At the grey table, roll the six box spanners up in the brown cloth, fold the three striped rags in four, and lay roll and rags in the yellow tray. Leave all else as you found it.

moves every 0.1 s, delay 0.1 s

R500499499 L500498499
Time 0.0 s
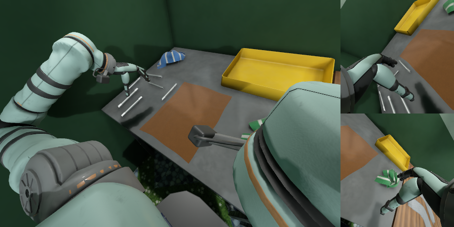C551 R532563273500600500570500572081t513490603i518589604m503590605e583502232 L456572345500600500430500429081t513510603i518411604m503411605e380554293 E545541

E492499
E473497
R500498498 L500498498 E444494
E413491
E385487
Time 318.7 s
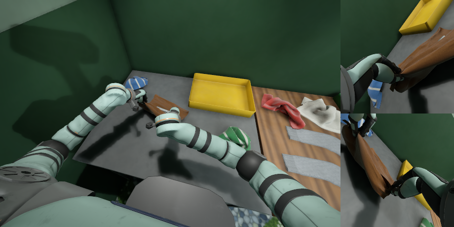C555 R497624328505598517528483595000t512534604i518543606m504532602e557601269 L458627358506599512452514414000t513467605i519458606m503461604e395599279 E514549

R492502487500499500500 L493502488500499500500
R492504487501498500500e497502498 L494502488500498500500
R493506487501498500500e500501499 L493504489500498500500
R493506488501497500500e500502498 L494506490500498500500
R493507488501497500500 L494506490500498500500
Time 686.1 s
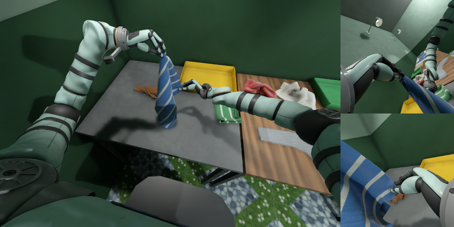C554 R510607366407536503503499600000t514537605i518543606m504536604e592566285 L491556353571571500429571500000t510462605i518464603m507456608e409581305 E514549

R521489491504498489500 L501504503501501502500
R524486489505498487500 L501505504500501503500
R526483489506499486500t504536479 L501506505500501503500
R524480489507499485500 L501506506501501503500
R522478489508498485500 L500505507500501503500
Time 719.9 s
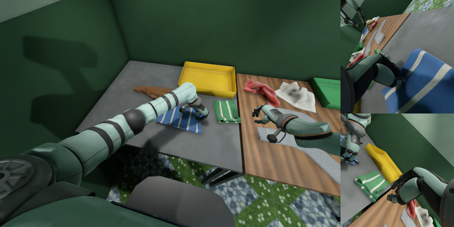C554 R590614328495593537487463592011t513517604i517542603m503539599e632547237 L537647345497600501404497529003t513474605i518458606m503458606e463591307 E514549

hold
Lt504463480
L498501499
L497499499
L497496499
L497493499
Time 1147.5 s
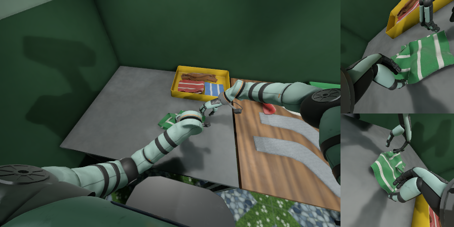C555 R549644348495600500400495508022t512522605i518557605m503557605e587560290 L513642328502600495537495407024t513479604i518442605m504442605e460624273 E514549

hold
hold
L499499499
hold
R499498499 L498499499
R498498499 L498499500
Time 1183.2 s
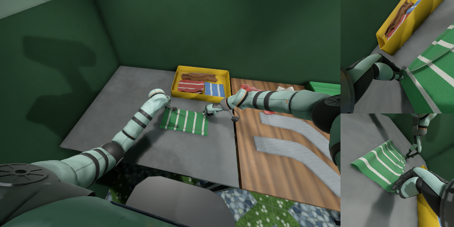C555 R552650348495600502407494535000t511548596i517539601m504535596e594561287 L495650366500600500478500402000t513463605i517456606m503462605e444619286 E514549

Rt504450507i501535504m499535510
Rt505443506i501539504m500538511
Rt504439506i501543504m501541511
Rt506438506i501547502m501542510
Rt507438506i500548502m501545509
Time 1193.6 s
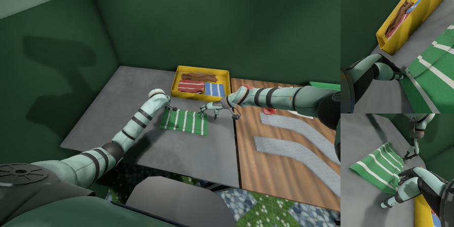C555 R552646348495600502407494535081t521483601i517604597m502574606e595558287 L495650366500600500478500402000t513463605i517456606m503462605e444619286 E514549

Rt489514505i502476512
Rt491516505i502481508
Rt495509503m500499500
R499498499500501499500t498510501i501491501m500493500
R499497500500503499500t499513500i501488500m500488500
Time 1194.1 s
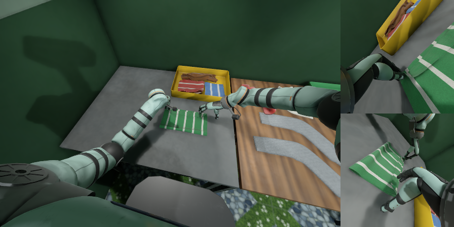C555 R552646348495600502407494535078t514494604i517585605m504583605e595558287 L495650366500600500478500402000t513463605i517456606m503462605e444619286 E514549

R498494501500506500500i500488500m500488500
R497492501499509500500t500510500i500489500m500488500
R497492501499510499500t500512500i500488500m500488500
R497492502500512499500t500513500i500488500m500489500
R496493502499513499500i500495500m500495500
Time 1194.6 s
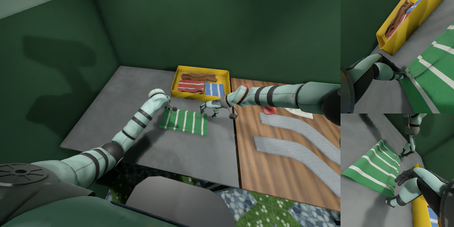C555 R551644349496600502412496547044t513510605i518567605m504566605e594554288 L495650366500600500478500402000t513463605i517456606m503462605e444619286 E514549

R496495502499513499500t500503500i500495500m500497500
R496498502499513499500i500499500m499500500
R496501502499513498500t500502500i500496500m500498500
R496502503499512498500t500502500i500499500m500499500
R496502502499511499500t500504499i500497499
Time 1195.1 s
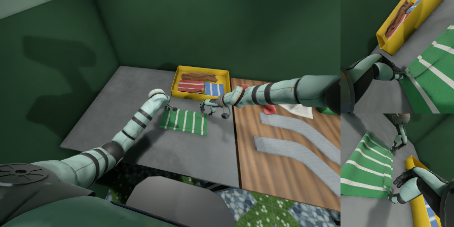C555 R549643351499600500427499568029t513518605i518559605m503559605e590548290 L495650366500600500478500402000t513463605i517456606m503462605e444619286 E514549

R497501501500509499500t500501500i500501500
R498500500500506499500i500501500
R499499500
hold
R500499499500500500500
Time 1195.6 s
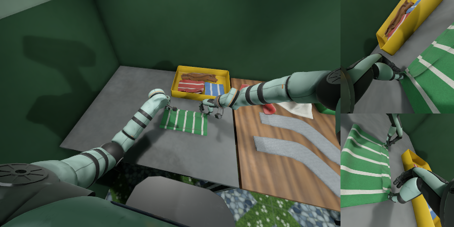C555 R545639351500600499437501577026t513520604i518559605m503559605e583541291 L492645365500600500478500402000t513463605i517456606m503462605e441614285 E514549

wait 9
R500499498
R500501498
R500503499
R500504499
R500506499
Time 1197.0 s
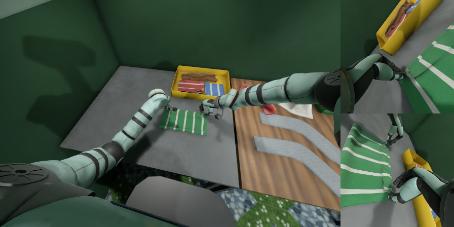C555 R545640351500600499437501577026t513520605i518559605m503559605e583542291 L492645365500600500478500402000t513463605i517456606m503462605e441614285 E514549

R500507498
R500506498
R500505499
R500504499
R500502499
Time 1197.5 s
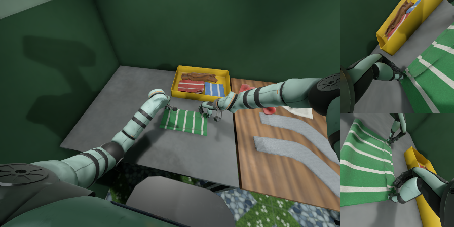C555 R548649352500600499437501578026t513520605i518559605m503559605e586551292 L495650366500600500478500402000t513463605i517456606m503462605e444619286 E514549

hold
hold
hold
Rt500505500i500495500m500495500
hold
Rt500505500i500495500m500495500
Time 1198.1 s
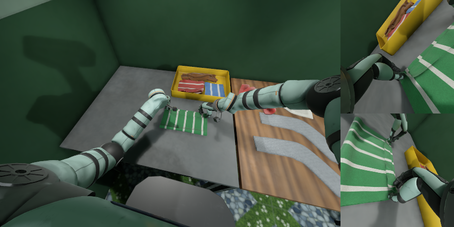C555 R548650352500600499437501578022t513522605i518557605m503556605e586552292 L495650366500600500478500402000t513463605i517456606m503462605e444619286 E514549

Rt500504500i500495500m500495500
Rt500504500i500495500m500495500
Rt500504500i500495500m500495500
Rt500505500i500495500m500495500
Rt500505500i500495500m500495500
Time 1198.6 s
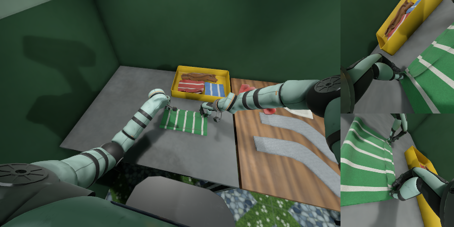C555 R548650352500600499437501578008t513528605i518549605m503549605e586552292 L495650366500600500478500402000t513463605i517456606m503462605e444619286 E514549

Rt500505500i500495500m500495500
Rt500505500i500494500m500495500
Rt500505500i500494499m500495500
Rt500506499i500493498m500494499
Rt500506499i500497499m500497499
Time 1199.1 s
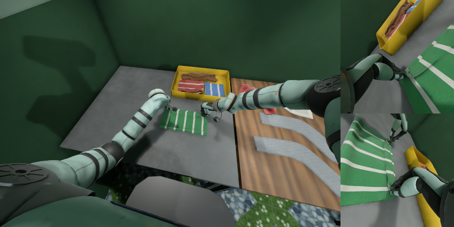C555 R548650352500600499437501578000t513532606i518544606m503543607e586552292 L495650366500600500478500402000t513463605i517456606m503462605e444619286 E514549

Rt500510497i499494498m501496498
Rt501515495i498490497m501494497
Rt501518493i498487495m501493496
hold
Rm500493496
hold
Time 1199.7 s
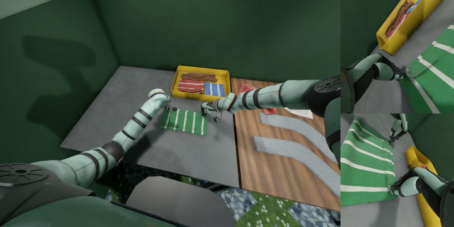C555 R545645351500600499437501577000t513534605i518541605m503543606e583547291 L492645365500600500478500402000t513463605i517456606m503462605e441614285 E514549

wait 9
R500497499
hold
R501496499500501500500
R502494499
R502493499500501500500
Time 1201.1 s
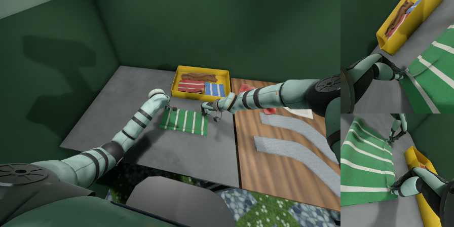C555 R545644351500600499437501578000t513534605i518541605m503542606e583546291 L492645365500600500478500402000t513463605i517456606m503462605e441614285 E514549

R502493499500502500500
R501493498
R501494498500501500500
R501495499
hold
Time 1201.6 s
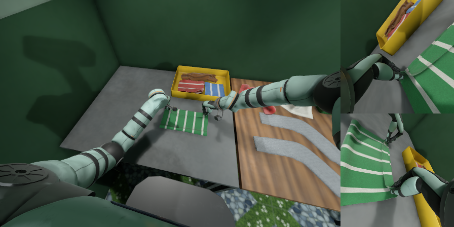C555 R549647352500600499439501579000t513534605i518541605m503542606e586548291 L495650366500600500478500402000t513463605i517456606m503462605e444619286 E514549

hold
hold
R501497499500503500500 L500497499
R501497499500505500500 L499496498
R501496499500508500500 L499494498
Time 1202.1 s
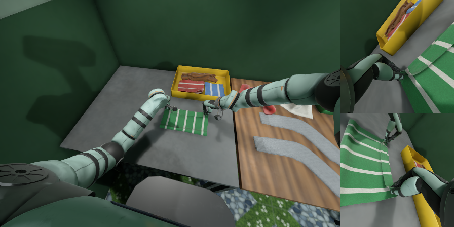C555 R549646352500600499443501582000t513534605i518541605m503542606e586547291 L495650366500600500478500402000t513463605i517456606m503462605e444619286 E514549

R501494499500511500500 L499492498
R501494498500513500500 L499491498
R501494498501514499500 L498490498
R502493499500515499500 L498490498
R502493499500515500500 L499490498
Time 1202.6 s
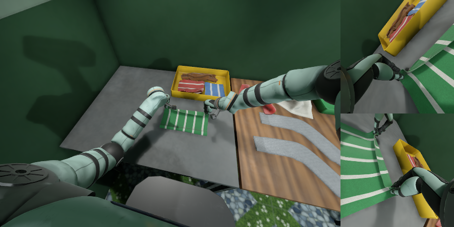C555 R550644352500600499462501592000t513534605i518541605m503542606e583542292 L494646365500600500478500402000t513463605i517456606m503462605e444619286 E514549

R502494499500514500500 L499491498
R503495499500512499500 L498491498
R502495499500509499500 L498493498
R501496498500505500500 L499496499500500500500
R500497498500502500500
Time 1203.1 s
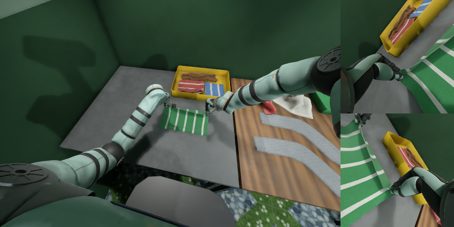C555 R548636351500600499483501599000t514534605i518541605m503542606e574532293 L491637364500600500478500402000t513463605i517456606m503462605e442614285 E514549

L499498499
R501499499
hold
hold
R501498499500501502500
R502497499500502504500 L499498500
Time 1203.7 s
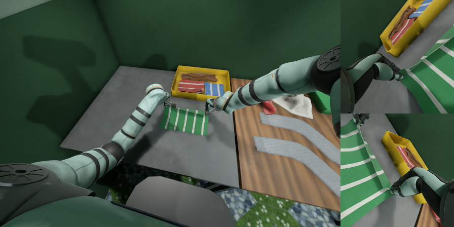C555 R548636351500600499484501599000t514534605i518541605m503542606e573531293 L491637364500600500478500402000t513463605i517456606m503462605e442614285 E514549

R502497499500502508500 L499497500
R503497500499503512500 L499497499
R505496500499504514500 L499497499
R505495500499505516500 L499497499
R505495500499505517500 L499496499
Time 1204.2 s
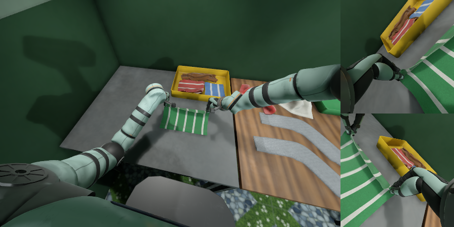C555 R548635351480598498491500600000t514534605i518541605m503542606e584535290 L491636364500600500478500402000t513463605i517456606m503462605e442614285 E514549

R505495500499505516500 L499496499
R504496500500505515500 L500497499
R504496500500504513500 L499497499
R504496499500503510500
R502497499500502507500
